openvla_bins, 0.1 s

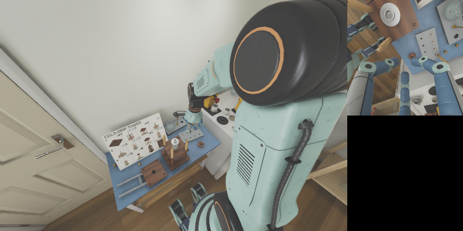R 100 72 661, 0 69 72, 47 -64 61, 28, tips 0 -22 146, 19 11 147, -19 11 146. Base. Camera 811, 0 -69 -73

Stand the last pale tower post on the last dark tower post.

135 122 144 128 128 128 50 128 128 128 128 128 128 128 128 128 128 128 128
